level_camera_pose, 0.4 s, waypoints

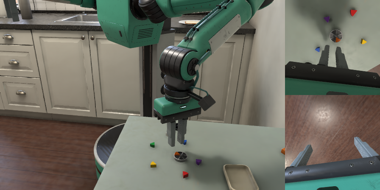R -484 117 974, 0 100 0, 57 0 -83, 110. L 84 382 553, 1 100 -1, -91 0 -42, 17. Camera 418, 0 41 91, 100 1 0
R379529494500600500557500417110 L521595388501600499409500458017

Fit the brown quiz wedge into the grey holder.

L528594416500600499400500506017
